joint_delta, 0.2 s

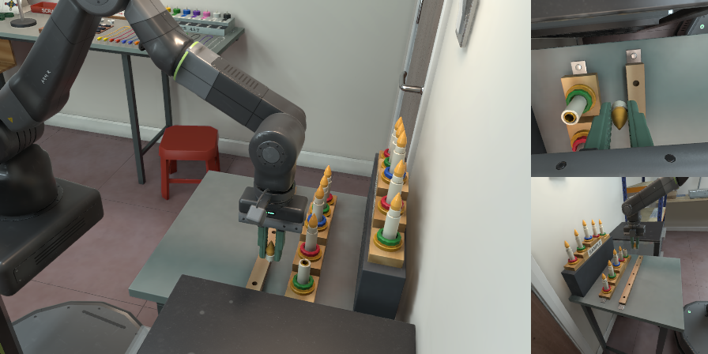R joints 84 50 67 0 63 -91, 62 -602 101, 0 0 -100, -14 99 0, 17. Torso joints 420. Base. Camera -545 -816 680, 78 30 -54, 38 -93 4

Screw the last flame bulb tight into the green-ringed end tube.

R497515455500527258497 B500500500
